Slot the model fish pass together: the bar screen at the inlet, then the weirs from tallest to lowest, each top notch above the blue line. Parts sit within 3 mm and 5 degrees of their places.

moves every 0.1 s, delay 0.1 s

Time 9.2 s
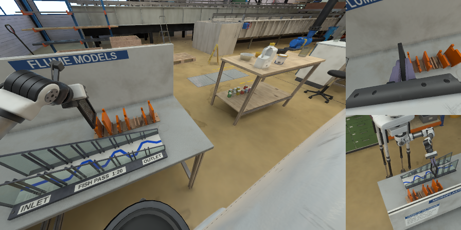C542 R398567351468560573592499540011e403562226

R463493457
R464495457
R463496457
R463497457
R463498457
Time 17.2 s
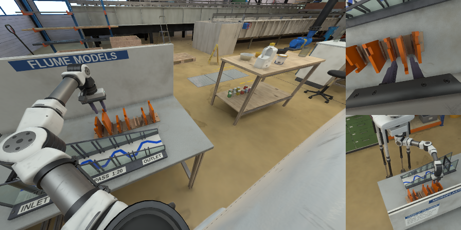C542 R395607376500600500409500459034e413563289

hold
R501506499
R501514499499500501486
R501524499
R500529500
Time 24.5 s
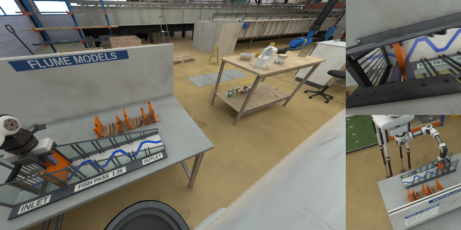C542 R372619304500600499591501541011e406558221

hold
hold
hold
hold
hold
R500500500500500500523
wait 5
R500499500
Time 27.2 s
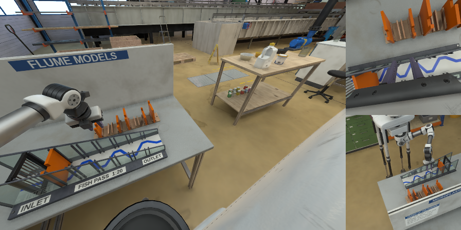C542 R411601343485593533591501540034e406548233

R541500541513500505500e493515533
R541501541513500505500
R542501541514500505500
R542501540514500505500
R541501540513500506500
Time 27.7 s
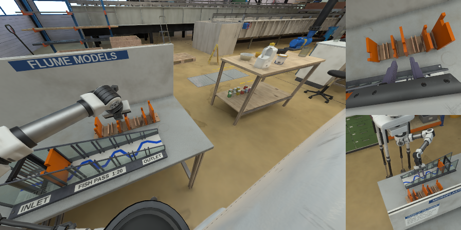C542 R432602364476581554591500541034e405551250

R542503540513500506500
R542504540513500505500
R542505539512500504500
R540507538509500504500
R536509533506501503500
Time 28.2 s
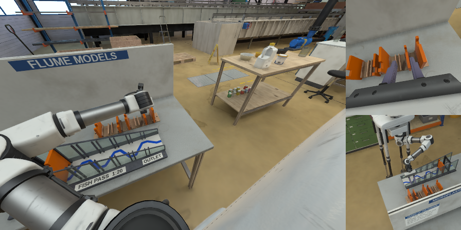C542 R453603385469565569591500541034e410553276

R529511526e517507536
R518509516502500500500
R509507508
R503505503
R501503501
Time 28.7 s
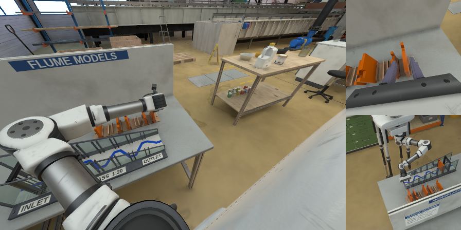C542 R463608395468561572591500541034e417557292

hold
R501501500
hold
hold
R499500501
R498502504
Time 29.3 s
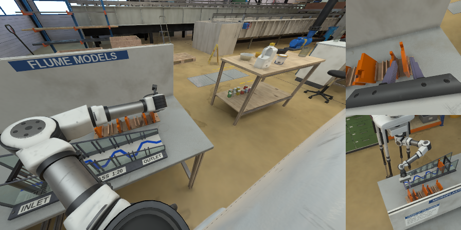C542 R464609395468561572591500541034e417558293

R497506507500500501500
R495512513
R492517517500500501486
R491519518
R493518517
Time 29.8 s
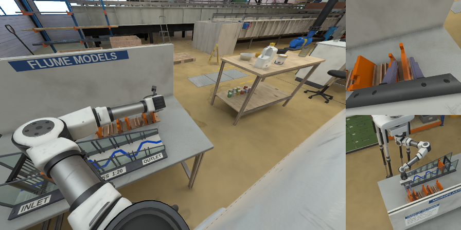C542 R461614401467561572591501541031e418561295

R495514512
R497509507
R499504503
hold
hold
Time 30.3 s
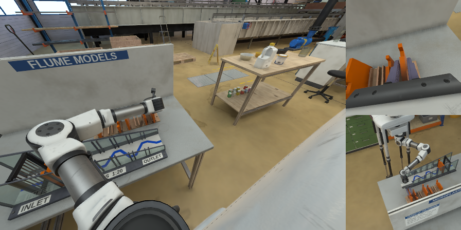C542 R459619405467561572591501541020e419565298

R500500500500500500480
hold
hold
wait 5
R500493500
R500485500e500489497
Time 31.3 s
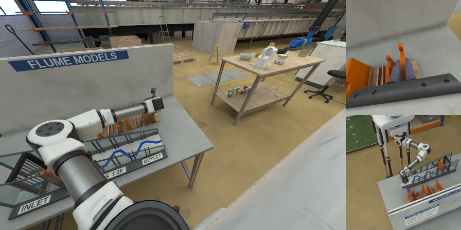C542 R459619405467561572591501541011e419565298

R500471500e501480495
R499461498
R494456492
R487457484
R478465473
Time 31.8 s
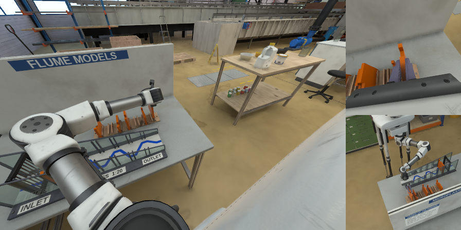C542 R458604404467561572591501541011e419556295

R471474464e481483455
R467482459e479487448
R467485458e481490445
R466487457e480505445
R466488457e481516445
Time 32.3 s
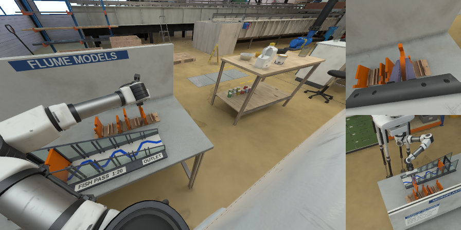C542 R445592386468561572591501540011e410549272

R465489457
R465490457
R466490457
R466491457
R465491457
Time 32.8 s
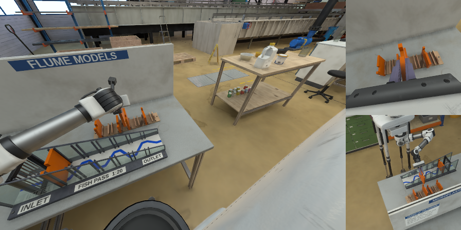C542 R428586364468561572591501540011e404554242

R465492456e509508440
R465493456e513508441
R466493457
R465494457
R465495456
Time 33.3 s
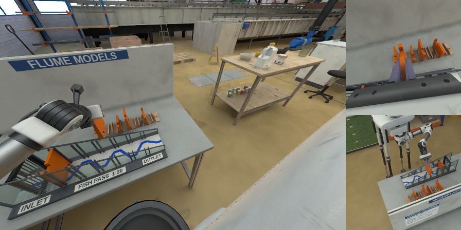C542 R410583342468561572591501540011e408558212

R465497456
R467499457
R470502462
R475504469
R484505480
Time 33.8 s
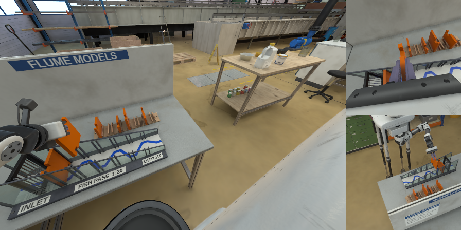C542 R393582320468561572592500540011e419568190

R492506489
R497505496
R498502498
R499500499
hold
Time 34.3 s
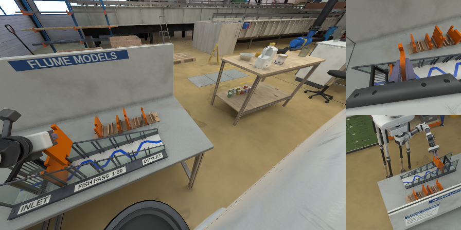C542 R389584314468562572592500540011e422572186

hold
R501504501
R502509501501500499500
R502512501
R501514500
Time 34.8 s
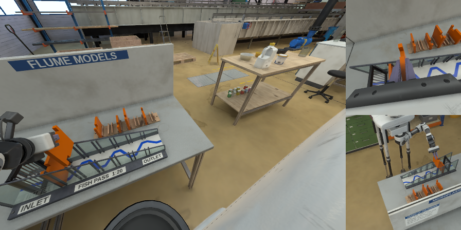C542 R389586314468561572592500540011e422573186

R500519499
R500525499e503510496
R499537501
R500541500
R500543500500500500500
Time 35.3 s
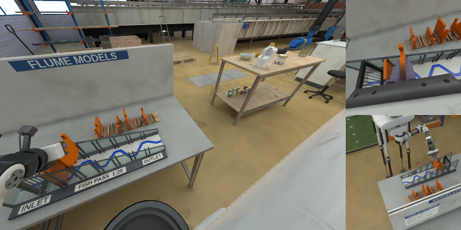C542 R389600314468561572592499540011e423580184

R500542500
R500535500
R500526500
R500515500
R500508500
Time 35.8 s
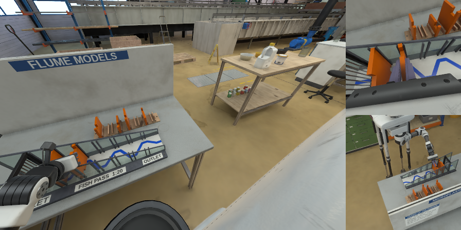C542 R389618314468561572592500540011e425592184

R500503500
hold
hold
R500500500
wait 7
R500500500500500500523
hold
hold
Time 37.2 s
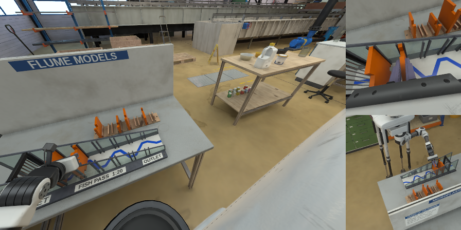C542 R389619314468561572592500540012e425593183

hold
hold
hold
R500499500
R500495500
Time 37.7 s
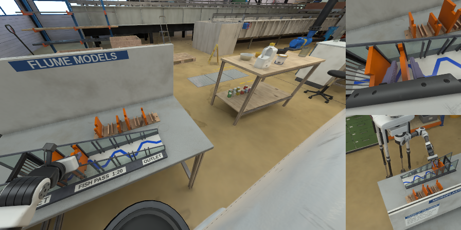C542 R389619314468561572592500540034e425593183

R500487501
R502475503
R506467509
R514471523
R521480537
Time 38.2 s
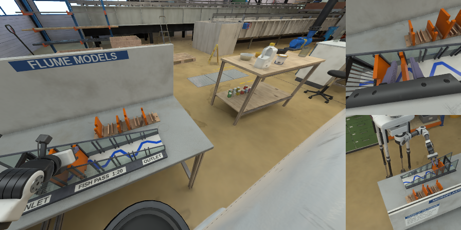C542 R390610315468561572591500540034e423588185

R525489545
R526494546e471489546
R527497546e473493549
R526499545e477495554
R526502546e479498555
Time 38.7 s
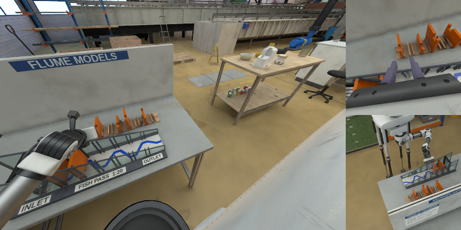C542 R403604339468561572591500540034e409582206

R527502546
R527506545
R526504545500500500500
R526508544
R526510542
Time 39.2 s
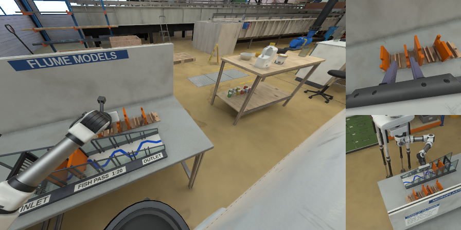C542 R416605362468562572591500541034e401581235

R522513536
R517514528e503502535
R509511517e502503519
R504507508
R501505502
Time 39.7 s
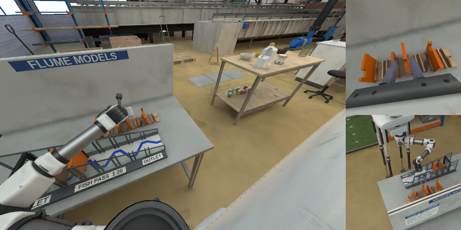C542 R425612377468561572591500541034e401583256

R501503501
hold
R500501500
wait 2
R500500501
R499503503
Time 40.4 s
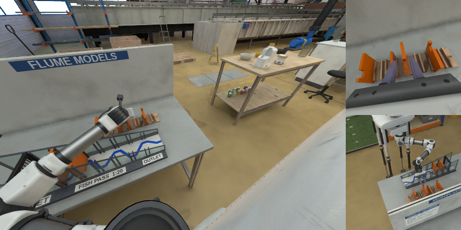C542 R425613378468561572591500541034e401585256

R497506507
R494512513
R492516518500500501486
R493519519
R494518516
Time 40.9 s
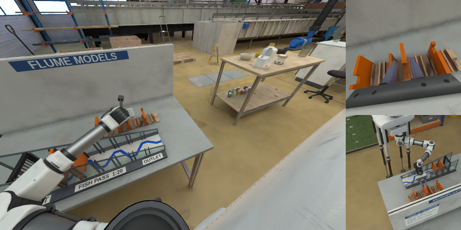C542 R422618383468561572591501541034e402587260

R495514511
R496509507
hold
R500501501
hold
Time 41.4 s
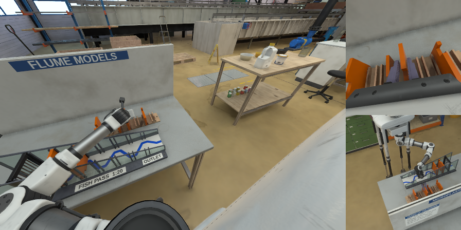C542 R420624388467561572591501541020e403591263

R500500500500501500480
hold
hold
hold
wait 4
R500493500
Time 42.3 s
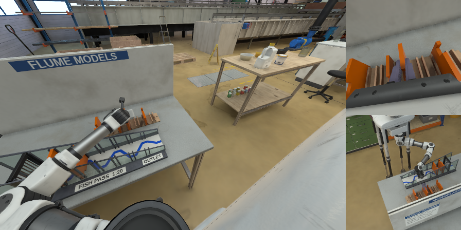C542 R420624388468561572592501540011e403591263

R500485500
R500474497e498482499
R499466493e497477495
R495461481
R493460470
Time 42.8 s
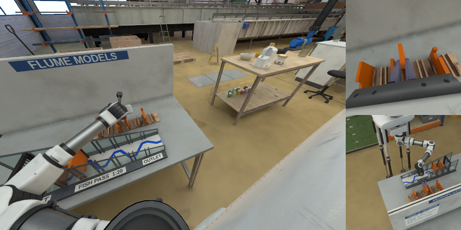C542 R420612386468561572592501540011e402585262

R491462461
R490466458500499500500
R489471454
R489475452
R488477451
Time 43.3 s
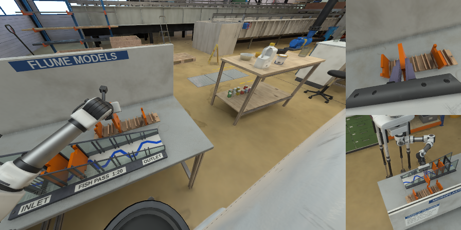C542 R416595365468561572591501541011e400576244

R488480450
R487483449e512497444
R487486447e516502443
R487490447e520506442
R488496448
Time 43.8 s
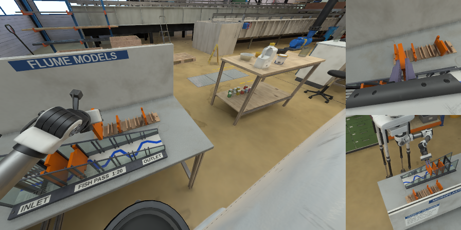C542 R410586339468561572591501540011e405574216

R490506455
R492513466
R495514480
R497511492
R499507498
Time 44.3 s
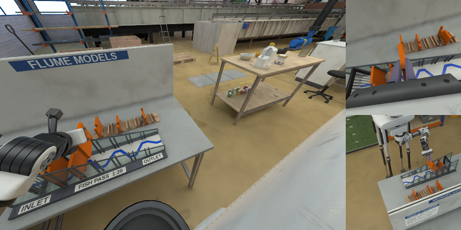C542 R406590322468561572591500540011e415582195

R500504499
R500502499
hold
hold
hold
R501503500
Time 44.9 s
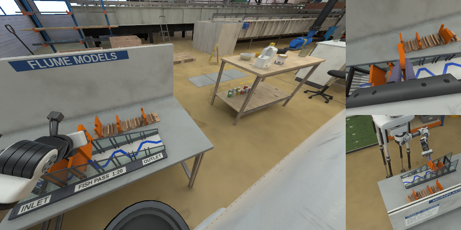C542 R406592321468562572591500540011e416584194

R501508501
R501511501500501500500
R501513500
R500516500
R500520500
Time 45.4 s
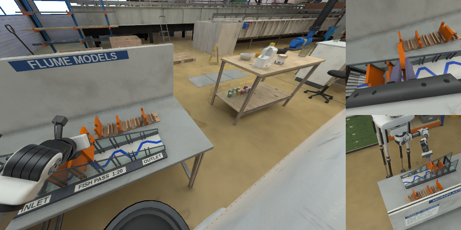C542 R406596322468562572592501540011e416587193

R500528500
R500536500
R500540500e509525496
R500539500e509522497
R500532500
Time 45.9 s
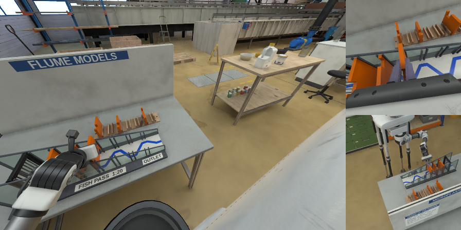C542 R406612322468561572592500540011e419597192

R500524500
R500515500
R500509500
hold
hold
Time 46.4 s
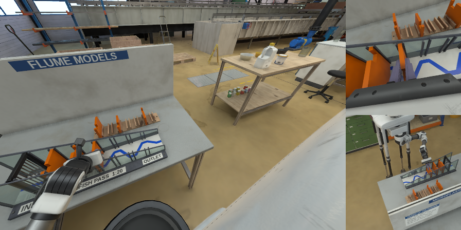C542 R406623321468561572592501540011e423604191

R500500500
hold
hold
hold
R500500500500500500523
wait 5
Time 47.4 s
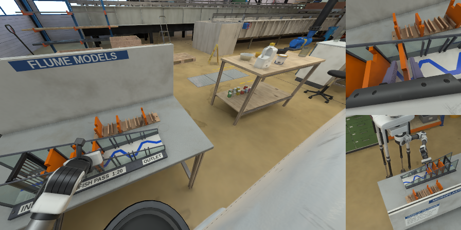C542 R406623321468561572592501540034e423604191

hold
R500495500
R500489501
R498477504499500500500
R495466509498500499500
R491470518493500497500
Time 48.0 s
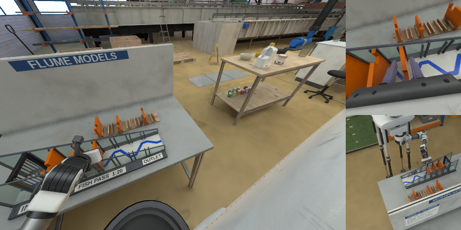C542 R406618322468562572592501540034e421601192

R486481529487500494500
R484492534483500493500
R484497533482500493500
R485500531483499493500
R485501531483499492500
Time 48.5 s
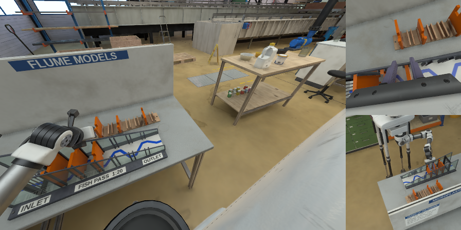C542 R399609335475579556592501540034e405581214

R485503531482500492500
R485504530482500493500
R486505530482500493500
R486506529482500493500
R485507530482500492500
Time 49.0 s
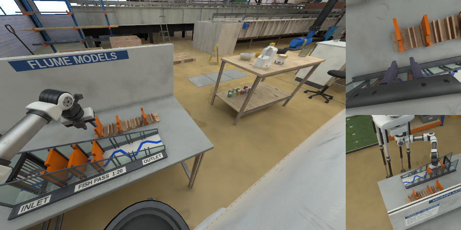C542 R392610351487595529592500540034e401569245

R484508529483499493500
R485511529486499494500
R486515528490500496500
R489514521494500498500
R493511511
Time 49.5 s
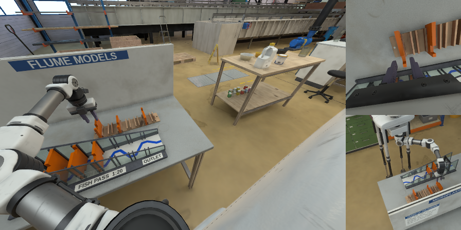C542 R385615366500600502592499540034e407567278

R496508503
R497505501
hold
R499501501
hold
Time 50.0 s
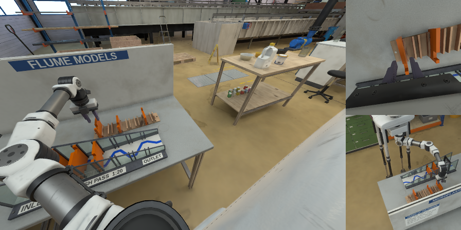C542 R383618369500600500592500540034e409568283

hold
R500506500
R500514500500499500486
R500524501
R499529501
R500526500
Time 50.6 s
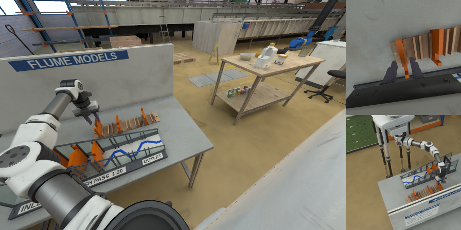C542 R383623369500600500591500541034e409571283

R500517500
R500507500
hold
R500500500
R500500500501500500480
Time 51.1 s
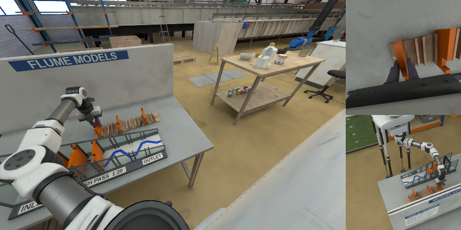C542 R382631369500600500591500541020e409575283

hold
hold
hold
hold
hold
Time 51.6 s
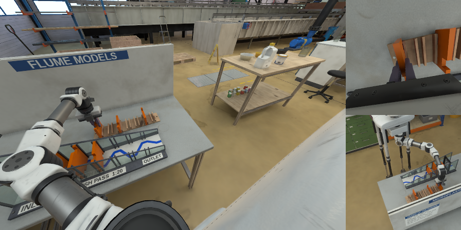C542 R382631369500600501591500541011e408575282

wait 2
R500493500
R500484500500501500500
R503471497500506500500
R506463494500513500500
R510463489500525501500
R514469485499537500500
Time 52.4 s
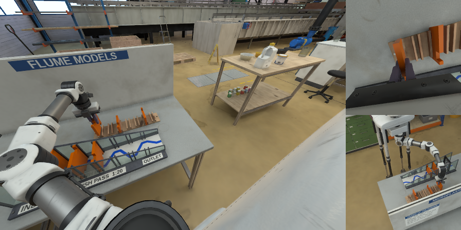C542 R384621368500600501594500533011e408570281

R516476483499544500500
R517480483499545500500
R517482483500545500500
R517483482500544500500
R518485482500544500500
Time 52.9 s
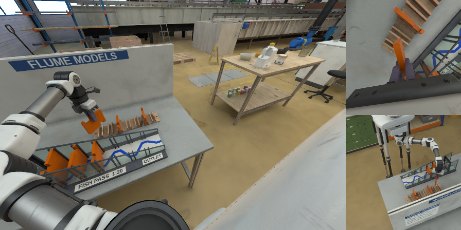C542 R391609361499600500595501469011e406564272

R518486482499545500500
R519486481499545500500
R519487481500545500500e498489481
R519489480500545500500e498489481
R519490480499545500500e499490482
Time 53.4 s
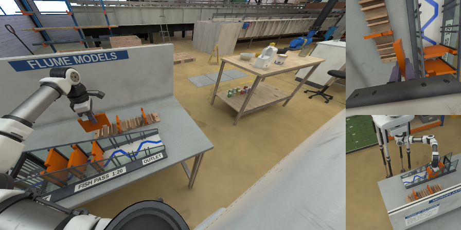C542 R401601351500600500537501407011e404561262

R520491480499544500500e500487481
R520492480500544500500e500490481
R520493479500545499500e499497483
R520495479499545500500e498502484
R521497479499545500500e501492483
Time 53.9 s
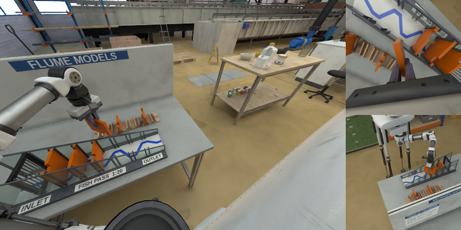C542 R411597340500600500460500408011e403556252

R522500478500543500500e501493481
R522507476500537500500
R521513477500528500500
R515515485499516500500
R507512494499506499500
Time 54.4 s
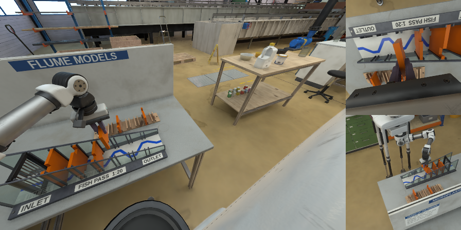C542 R422600329499600500411499454011e403557243

R502508499
R500505500500500500500
hold
hold
R500500500
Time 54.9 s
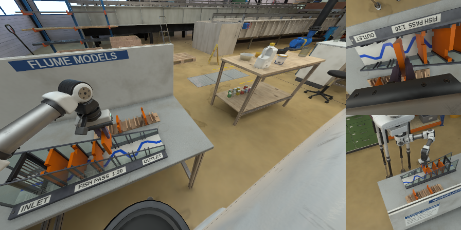C542 R424604327500600499409499459011e402559242

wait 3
R501503499
R502508498499500499500
R502512498
R501514499
R500519500
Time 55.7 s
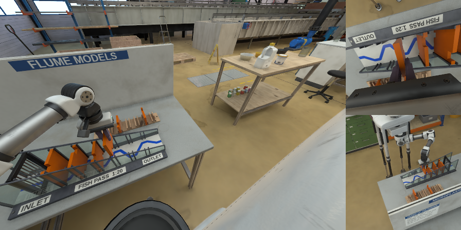C542 R425607327501600498409500459011e402561242

R500527500
R500535500
R500539500
R500536500
R500529500
